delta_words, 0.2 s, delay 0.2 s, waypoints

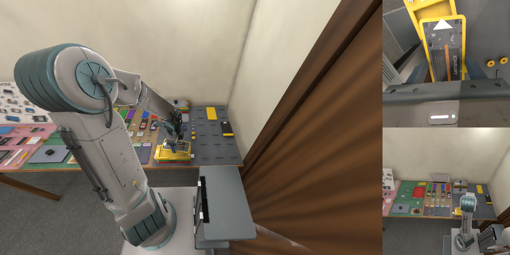R -83 585 408, 0 100 0, 17 0 99, 72. Base. Head -91 47. Camera 704, 0 74 68, 100 0 0

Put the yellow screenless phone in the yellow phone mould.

R left 22 down 36 near 4 ccw 10 close 6 B500500500 E501500
